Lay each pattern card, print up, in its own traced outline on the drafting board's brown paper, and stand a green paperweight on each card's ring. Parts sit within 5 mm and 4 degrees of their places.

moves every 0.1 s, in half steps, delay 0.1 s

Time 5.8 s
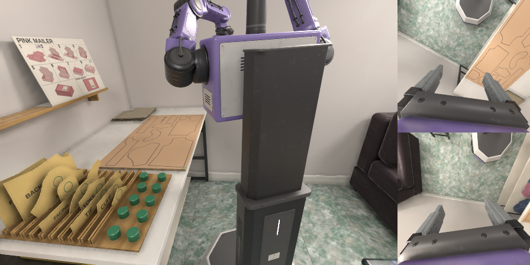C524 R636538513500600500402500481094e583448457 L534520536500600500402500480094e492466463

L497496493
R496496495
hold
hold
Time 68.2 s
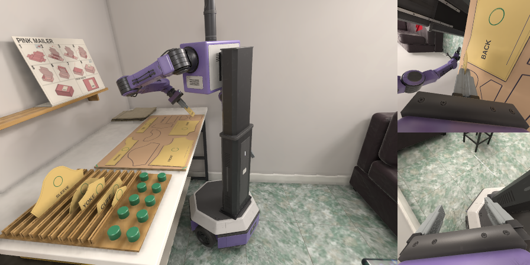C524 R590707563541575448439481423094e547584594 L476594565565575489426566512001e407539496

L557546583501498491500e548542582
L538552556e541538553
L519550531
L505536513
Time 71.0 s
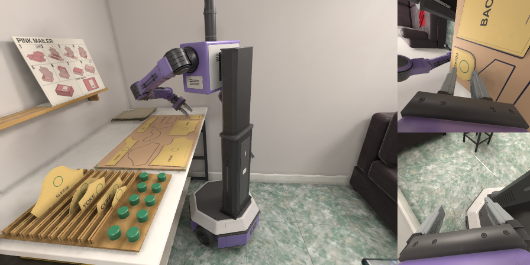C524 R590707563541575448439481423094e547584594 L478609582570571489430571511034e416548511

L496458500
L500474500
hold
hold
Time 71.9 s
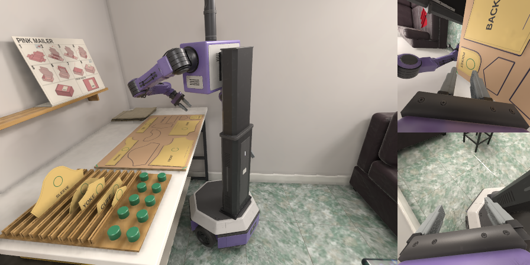C524 R590707563541575448439481423094e547584594 L477601582570571489430570511032e414545510

L445490402502500510500e460474402
L435486382503502512500e462472379
L428484370502502514500e465462367
L426484366502502514500e475458359
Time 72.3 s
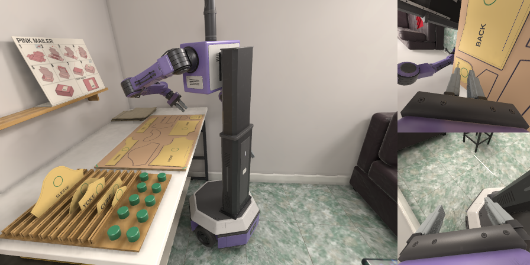C524 R590707563541575448439481423094e547584594 L469600570566574490427567512020e408541497

L426484361500500515500e486452354
L426484361500500515500e499450354
L425482362500500515500e512448355
L425482362502502514500e526446356
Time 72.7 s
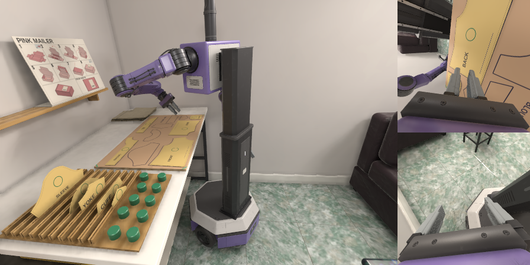C524 R590707563541575448439481423094e546584594 L458597550560580491421561512020e405535475

L425484362502502514500e539444352
L424484360502502514500
L424484360500502515500
L424482360500502515500
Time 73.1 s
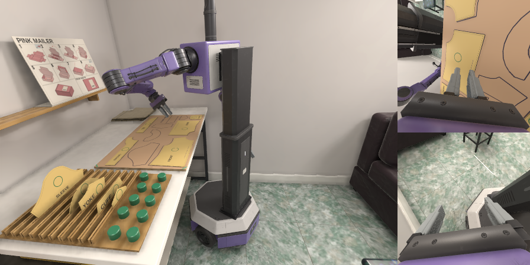C524 R590707563541575448439481423094e547584594 L447595529553584493417554513020e410526452

L425482362500500515500
L425482362500500515500
L425484362502500514500
L424484360502502514500
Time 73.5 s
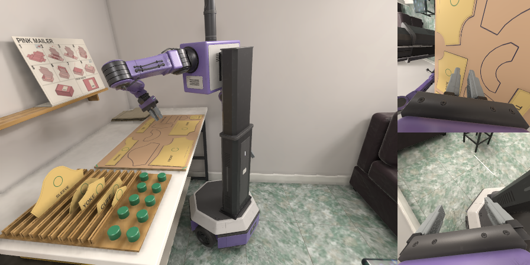C524 R590707563541575448439481423094e547584594 L435592508546588494413547514020e422517433

L424484360502502514500e603452430
L424482360500502515500e601452440
L422482361500500515500
L422482361500500515500
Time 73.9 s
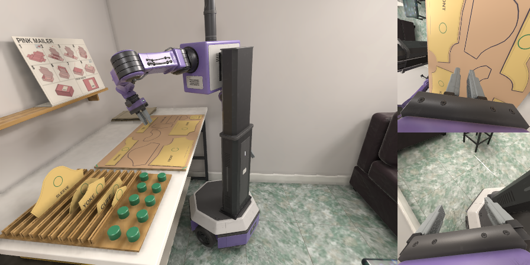C524 R590707563541575448439481423094e546584594 L424590488539592495409540515020e438510421

L422482361500500515500
L424482360502500514500
L424482360502500516500
L424482360502500516500
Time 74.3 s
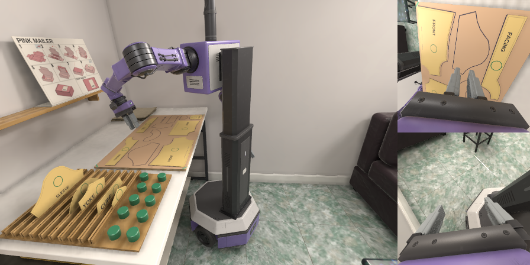C524 R590707563541575448439481423094e547584594 L412587467532595495407533515020e451505416

L425482362500500517500
L425482362500500515500
L425482362500500515500
L423482363502500516500
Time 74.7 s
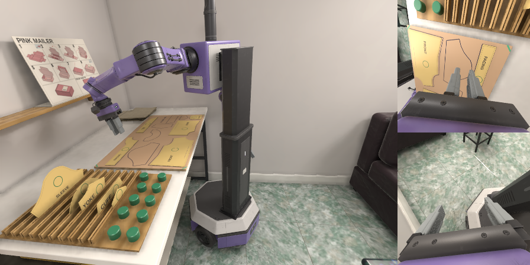C524 R590707563541575448439481423094e547584594 L400584446524597497404525515020e459505413

L423484363502500516500
L423482363502500516500
L423482363500500517500
L423482363500500517500
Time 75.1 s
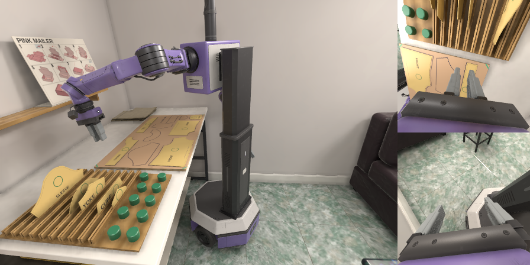C524 R590707563541575448439481423094e547584594 L389582426517599498403517515020e460507413

L424484365500500517500
L424486367500500517500
L427488372500500515500
L432496381500500515500
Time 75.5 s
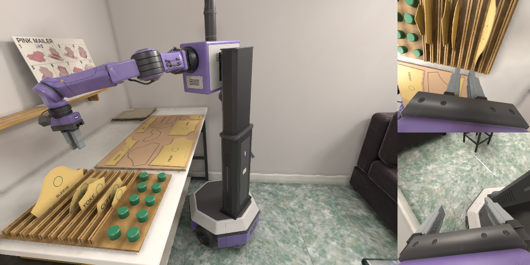C524 R590707563541575448439481423094e547584594 L377579405509600500402509516020e455511414

L437504394499500513500
L453516422500500511500
L468520448
L483518474498500505500
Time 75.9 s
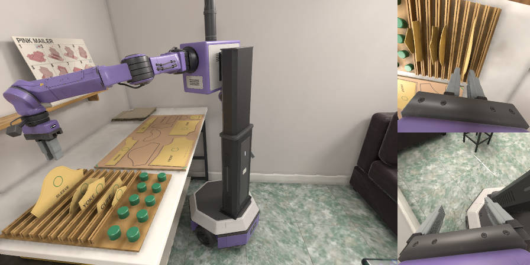C524 R590707563541575448439481423094e547584594 L368579388503600501401502516020e444514418

hold
hold
hold
hold
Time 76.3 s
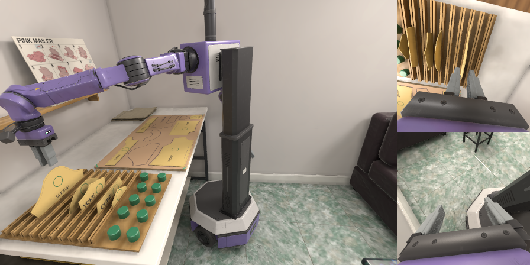C524 R590707563541575448439481423094e547584594 L366581385501600500401500516020e441515419

L498524501
L500546500
L500562500
L500560500
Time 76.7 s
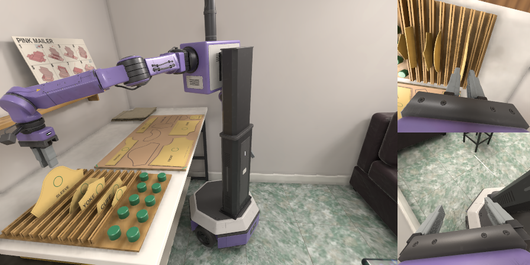C524 R590707563541575448439481423094e547584594 L366584385500600500401500515020e441515419

L500544500
L500524500
hold
L500502500500500500480
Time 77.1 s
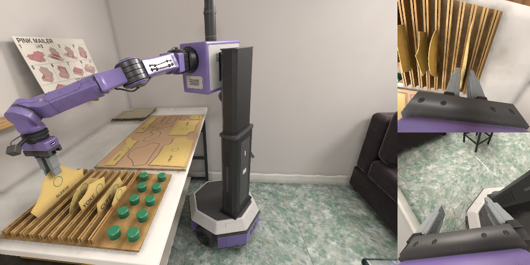C524 R590707563541575448439481423094e547584594 L365592385500600500401500515020e439516421

hold
hold
hold
L500496500
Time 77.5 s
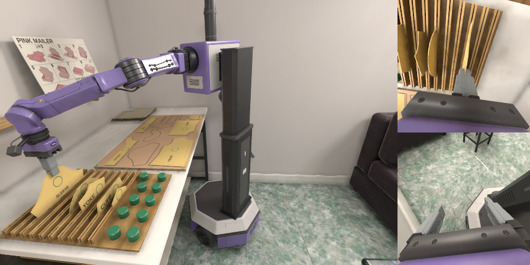C524 R590707563541575448439481423094e547584594 L365592385500600500401500516001e438516421

L500482500
L502462504
L504438520
L507420543
L512424577
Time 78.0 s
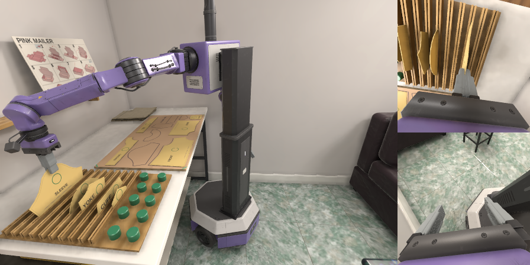C524 R590707563541575448439481423094e547584594 L365588386501600500401501515001e440516420

L520440606
L532466632500500494500
L547488643498500486500e543484485
L565506644498500473500
